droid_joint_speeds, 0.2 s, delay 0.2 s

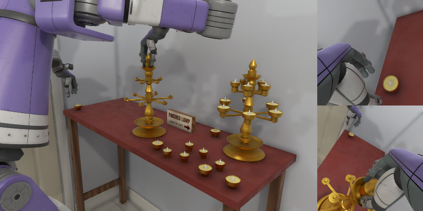R joints 100 50 -75 112 87 -62 -4, 470 -83 295, 0 -1 -100, 44 90 -1, 26, tips 14 26 124, 24 68 125, 6 67 125, -10 40 64. L joints 44 66 -41 96 31 -52 61, 506 426 100, 4 2 -100, -92 -40 -4, 46, tips 15 -16 125, 24 -78 125, 6 -77 125, -10 -40 66. Torso joints 464. Base. Camera -406 -649 431, 82 49 -29, 51 -86 1

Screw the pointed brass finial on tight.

[0.10, -0.59, -0.01, -1.01, 0.79, -1.10, -2.14, 0.73, 0.000, 0.000, 0.000, 0.000, 0.000, 0.000, 0.000, 0.000, 0.000, 0.000, 0.000, 0.000, 0.00, 0.00, 0.00, 0.01, 0.00, 0.00, 0.00, 0.52, 0.000, 0.000, 0.000, 0.000, 0.000, 0.000, 0.000, 0.000, 0.000, 0.000, 0.000, 0.000, 0.000, 0.000, 0.000, 0.00]
